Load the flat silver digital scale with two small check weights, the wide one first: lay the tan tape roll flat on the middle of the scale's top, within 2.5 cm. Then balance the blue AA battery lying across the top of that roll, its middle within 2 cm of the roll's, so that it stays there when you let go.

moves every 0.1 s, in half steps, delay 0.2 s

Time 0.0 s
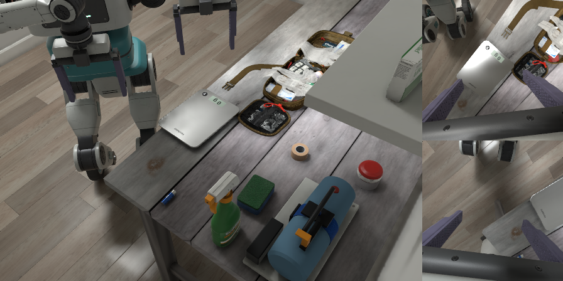C548 R416673451500600500599500513128e344623465 L490661483500600500599500513128e510605554

hold
L504500498
L514498493496498500500
L534496484487494502500
L558494477482490504500
L581496470478486504500e524544526
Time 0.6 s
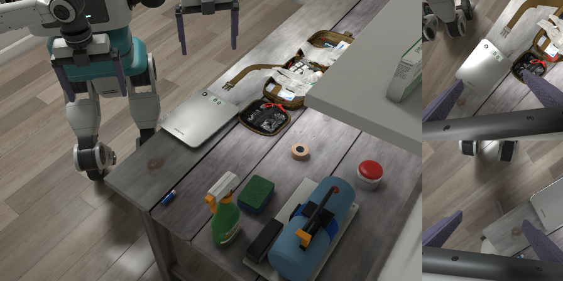C548 R416673451500600500599500513128e344623465 L492661482500600498599500514128e510606555

L599502466472484502500e526556527
L616510465470482503500e530574526
L629522463470480503500e530588517
L633540463472480502500e527592505
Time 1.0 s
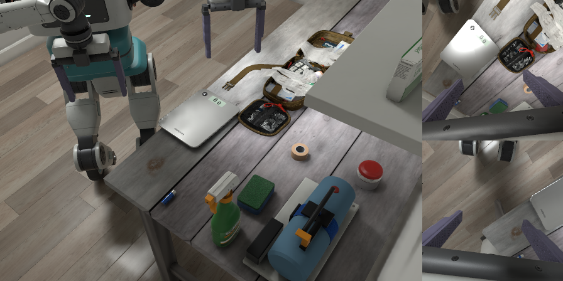C548 R416673451500600500599500513128e344623465 L511660475498598479597507524128e515616560

L627558459476482500500e523596489
L615574454481484498500e520600473
L598586445487488495500e513600458
L575590435492494493500e506588442
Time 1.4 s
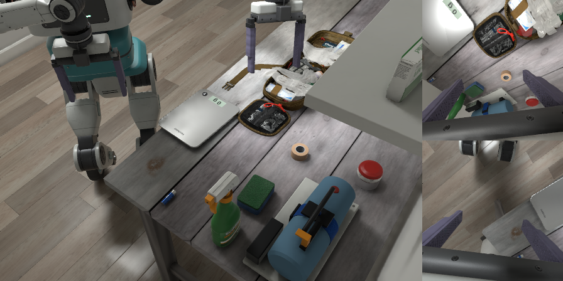C548 R416673451500600500599500513128e344624465 L539670467499592460592516535128e521636561

L554586428496498491500e498574430
L535574419498502487500e492556426
L519564420499504485500
L506550424501506484500
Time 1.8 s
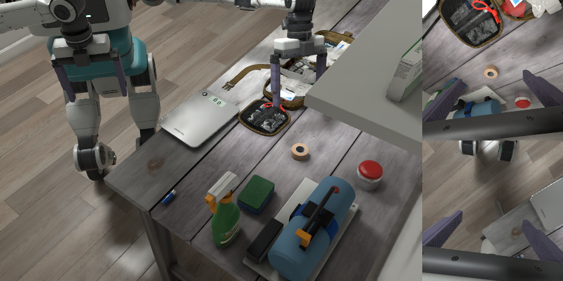C548 R416673451500600500599500513128e344624465 L554692450505589456592513536128e522659544

L499536432502508486500
L496522444502508486500
L496512460501504488500e490504469
L498506477501502493500e495498485
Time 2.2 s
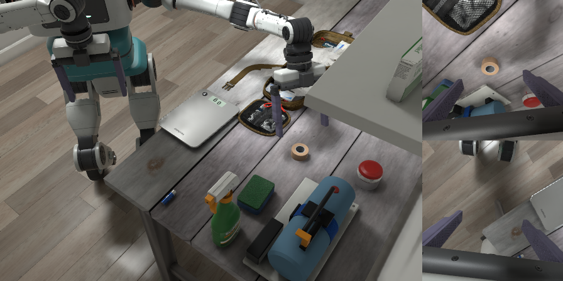C548 R416673451500600500599500513128e344624465 L554700435511589457595503531128e518665530

hold
L499500498
hold
L500500500
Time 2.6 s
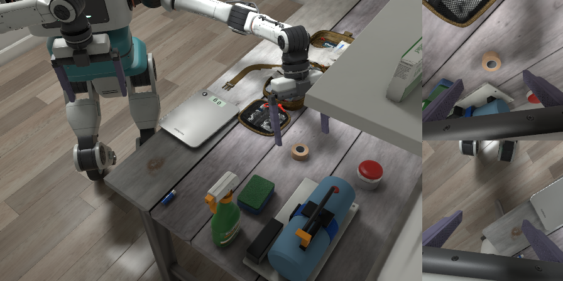C548 R416673451500600500599500513128e344624465 L554701432513589457595500530128e517664527

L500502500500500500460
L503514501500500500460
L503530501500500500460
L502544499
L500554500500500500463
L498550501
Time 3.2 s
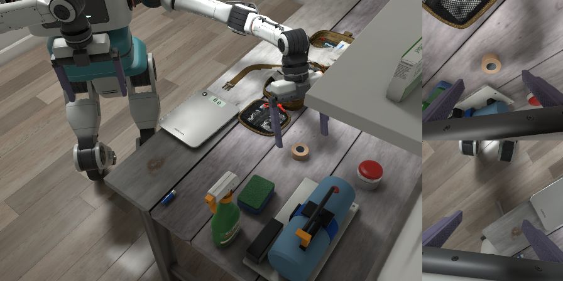C548 R416673451500600500599500513128e344624465 L554705432514589457596500530103e517666528

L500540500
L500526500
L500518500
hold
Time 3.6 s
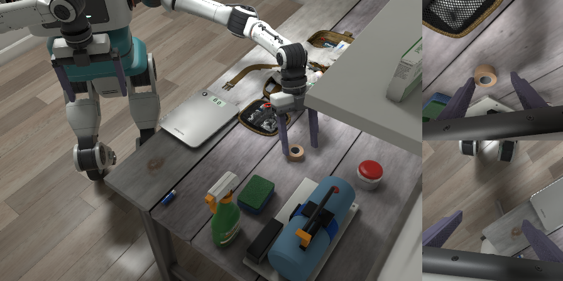C548 R416673451500600500599500513128e344624465 L554715432513589457596500530076e517669530

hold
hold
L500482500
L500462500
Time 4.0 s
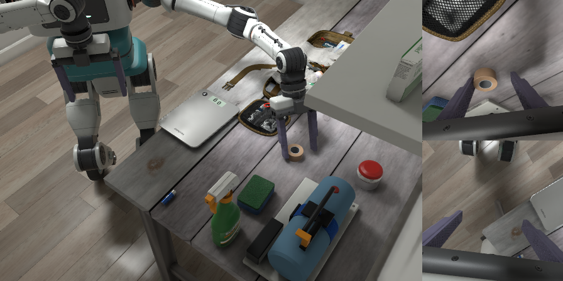C548 R416673451500600500599500513128e344624465 L554717432513589457596500530076e517669530

L498446501
L491442500
L484454499
L479474499
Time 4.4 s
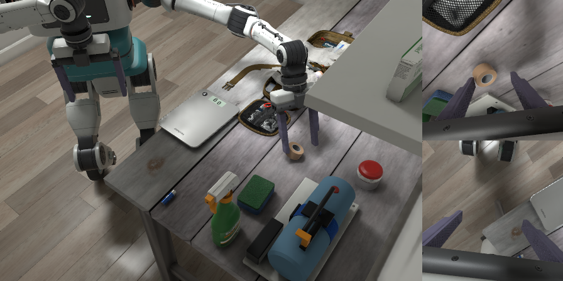C548 R416673451500600500599500513128e344624465 L554708433514589457595500530076e517666529

L485490501
hold
hold
hold
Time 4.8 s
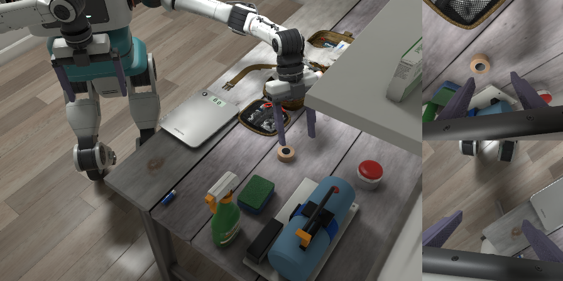C548 R416673451500600500599500513128e344624465 L550703432514589457595500530076e518666529

L488510497
L473522495
L471536494
L473546495
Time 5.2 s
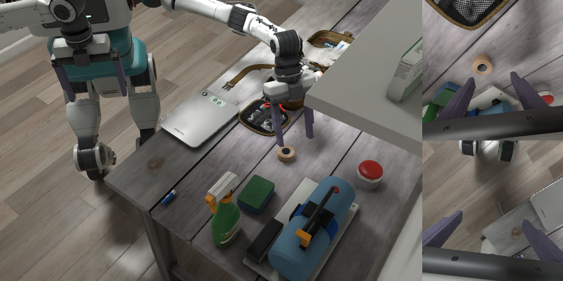C548 R416673451500600500599500513128e344624465 L547705432514589457595500530076e518667530

L483546497
L496540500
L500526500
L500516500
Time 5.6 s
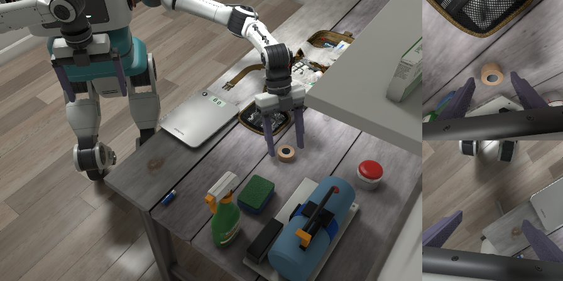C548 R416673451500600500599500513128e344624465 L544715431514589457595500530076e517670532

L500508500
hold
hold
hold
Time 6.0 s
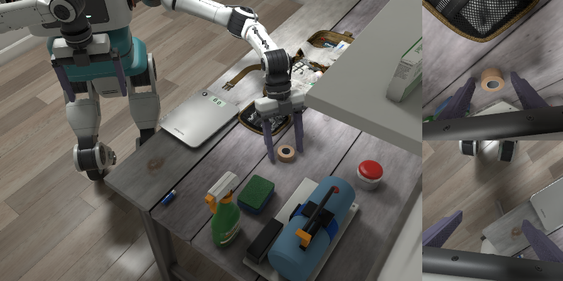C548 R416673451500600500599500513128e344624465 L544717431514589457596500530076e517671532

L500500500500500500460
L500500500500500500460
L500500500500500500460
hold
L500500500500500500460
L500500500500500500490
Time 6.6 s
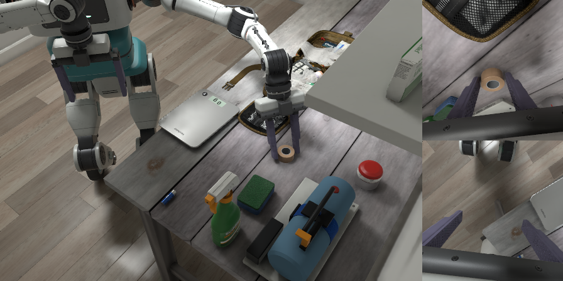C548 R416673451500600500599500513128e344624465 L544717431513589457596500530047e517671532

L500488500500500500490
L498464501500500500490
L486444509500504500500
L464436522500510500500
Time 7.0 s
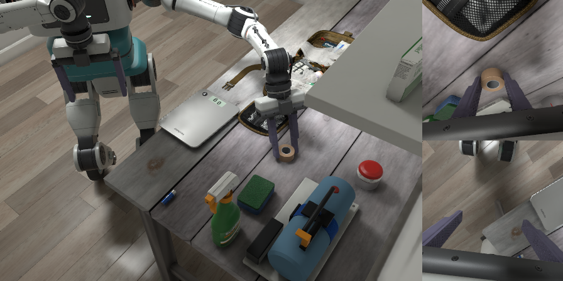C548 R416673451500600500599500513128e344624465 L544715431513589457596500530046e517670532

L444444536500516500500e517468545
L428462545500518500500
L419480552501516502500
L415490554501516502500
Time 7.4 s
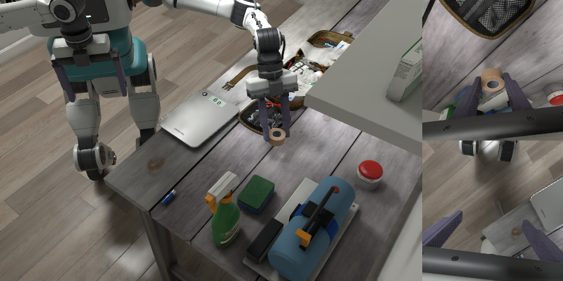C548 R416673451500600500599500513128e344623465 L533702438510589455598499520046e521663540

L415494554501518502500
L413498555502518504500
L413502555502518504500
L412502553501516502500
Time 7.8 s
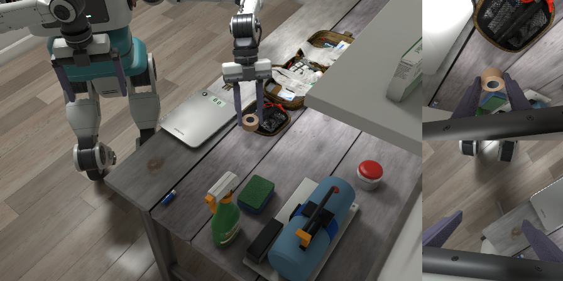C548 R416673451500600500599500513128e344624465 L514700450505589454600499508046e523651554

L414504552501516502500
L415506554501518502500
L417508553501518502500
L424512550501516502500
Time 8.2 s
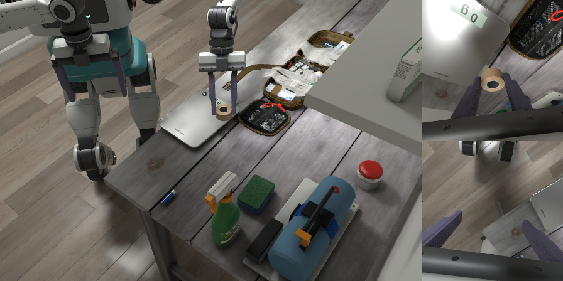C548 R416673451500600500599500513128e344624465 L496701461499589455600499495046e521636563

L437518539501516502500
L455524526501518502500
L476520514501514502500
L492510506
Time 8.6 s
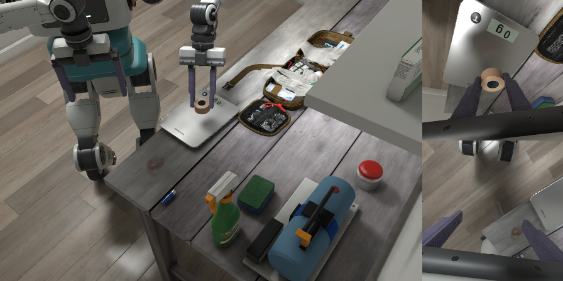C548 R416673451500600500599500513128e344624465 L482704470493589455599500483046e519631567

hold
hold
hold
L500514500
L498528501
